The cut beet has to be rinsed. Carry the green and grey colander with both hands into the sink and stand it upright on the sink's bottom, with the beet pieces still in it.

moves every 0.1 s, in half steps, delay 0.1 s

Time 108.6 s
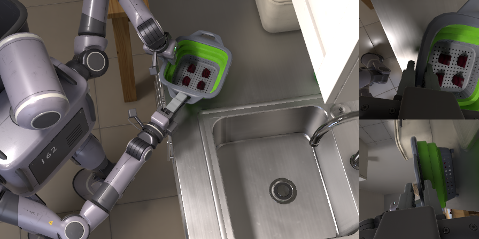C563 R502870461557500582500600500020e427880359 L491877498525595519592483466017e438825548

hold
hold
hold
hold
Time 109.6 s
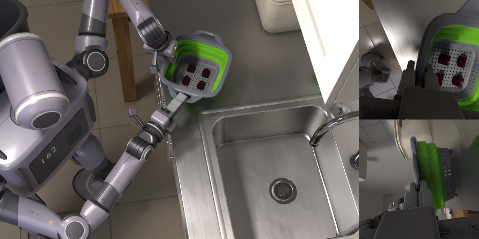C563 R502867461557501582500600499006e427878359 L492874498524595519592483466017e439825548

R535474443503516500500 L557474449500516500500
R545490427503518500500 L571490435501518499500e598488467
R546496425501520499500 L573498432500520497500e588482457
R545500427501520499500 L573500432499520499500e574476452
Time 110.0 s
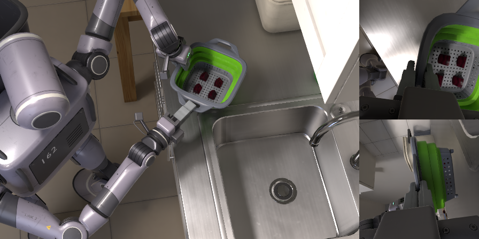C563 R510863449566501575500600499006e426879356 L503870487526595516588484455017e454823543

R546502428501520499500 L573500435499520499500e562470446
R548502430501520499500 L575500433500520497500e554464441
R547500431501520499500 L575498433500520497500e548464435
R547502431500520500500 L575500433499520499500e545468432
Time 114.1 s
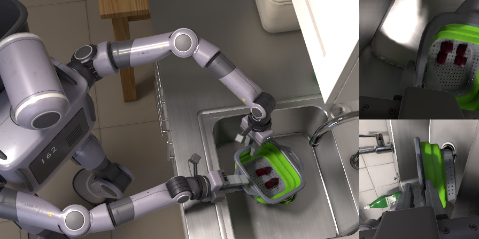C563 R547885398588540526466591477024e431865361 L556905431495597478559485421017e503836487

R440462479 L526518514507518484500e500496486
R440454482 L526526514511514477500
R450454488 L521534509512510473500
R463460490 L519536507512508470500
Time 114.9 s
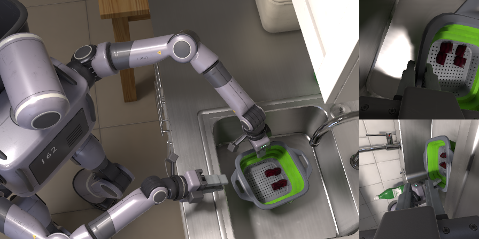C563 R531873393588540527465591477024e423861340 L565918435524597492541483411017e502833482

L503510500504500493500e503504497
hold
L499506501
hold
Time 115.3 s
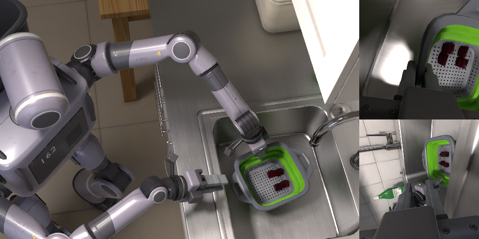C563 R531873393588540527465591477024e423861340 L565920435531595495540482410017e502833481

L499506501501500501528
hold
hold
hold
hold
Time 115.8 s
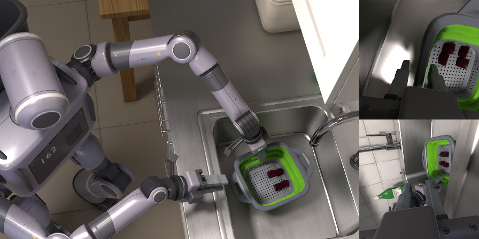C563 R531873393588540527465591477024e423861340 L565920435531595495540483410045e502833481

hold
L500498500
L500480500
L500454500
L499428501
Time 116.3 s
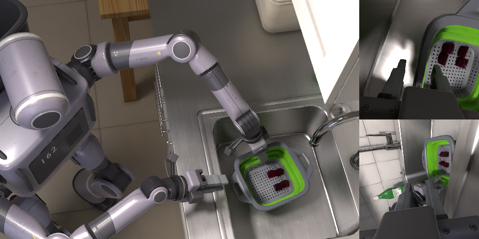C563 R531873393588540527465591477024e423861340 L565917435531595495540483410045e502832481

L499414501e486468520
L500406500e486474526
L500408500e486476520
L500420500
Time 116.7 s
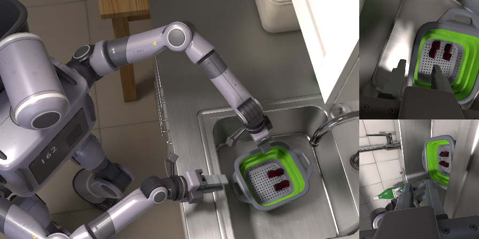C563 R531873393588540527465591477024e423861340 L565899435531595495539483410045e499826486

L500438500
L500464500
hold
hold
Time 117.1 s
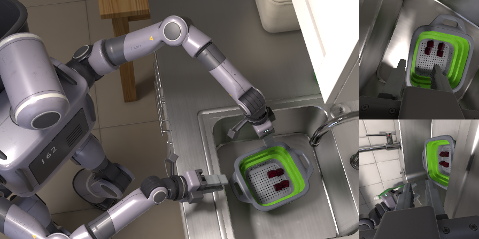C563 R531873393588540527465591477024e423861340 L565888435530595495539483410045e497822487

hold
hold
hold
hold
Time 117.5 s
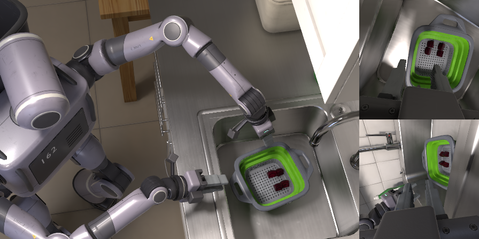C563 R531873393588540527465591477024e423861340 L565888435530595495539483410045e497821487

hold
hold
hold
hold
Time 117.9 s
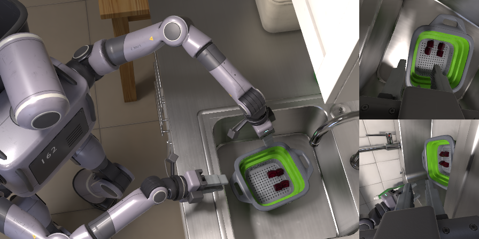C563 R531873393588540527465591477024e423861340 L565888435530595495539483410045e497821487

done
